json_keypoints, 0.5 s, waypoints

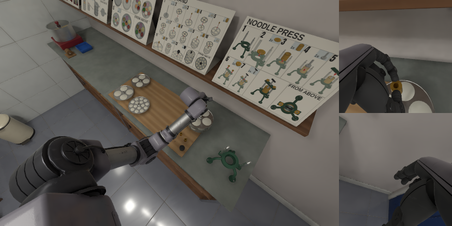R 523 -318 283, 0 -13 -99, 99 -11 1, 96, tips 15 -12 123, 26 105 124, 5 106 125, -16 106 122, -40 102 103. L 624 320 226, 28 -36 -89, -70 -71 7, 6, tips 15 -31 108, 22 -59 110, 5 -45 63, -12 -42 56, -28 -39 51. Base. Head 56 57. Camera 199 58 850, 30 46 -84, 83 -55 0
{"right": {"points": [523.0, -302.6, 402.2, 465.3, -311.0, 282.4, 580.5, -324.2, 283.9], "thumb": [15.0, -12.1, 123.1], "index": [25.9, 105.4, 124.4], "middle": [5.0, 106.3, 125.3], "ring": [-16.1, 106.2, 121.7], "little": [-39.7, 102.0, 103.2]}, "left": {"points": [591.0, 363.0, 332.6, 615.0, 310.9, 226.4, 633.3, 329.3, 224.7], "thumb": [15.4, -30.6, 108.1], "index": [21.9, -58.7, 109.5], "middle": [5.0, -44.6, 63.4], "ring": [-11.7, -42.4, 55.9], "little": [-27.5, -39.3, 51.4]}, "base": [0.0, 0.0, 0.000], "head": [0.984, 0.992]}

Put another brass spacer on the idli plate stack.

{"right": {"thumb": [15.0, -12.0, 123.1]}, "left": {"points": [591.1, 363.4, 264.2, 617.2, 313.4, 157.8, 631.2, 327.5, 156.5], "thumb": [16.7, -37.1, 105.9], "index": [22.0, -51.9, 106.1], "ring": [-11.6, -42.4, 55.8], "little": [-27.3, -39.4, 51.4]}}
